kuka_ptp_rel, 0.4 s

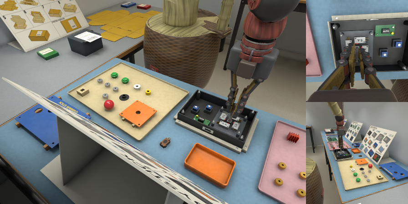R joints -57 15 33 92 0 40 45, 333 467 84, -1 0 -100, 21 -98 0, 7. Torso joints 247. Camera 764 599 457, -51 -55 -66, -72 69 -1

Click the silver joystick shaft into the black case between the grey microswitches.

PTP_REL {A1 -0.19, A2 -0.02, A3 0.52, A4 0.30, A5 -0.70, A6 -1.48, A7 0.71}
GRIP(0.0)
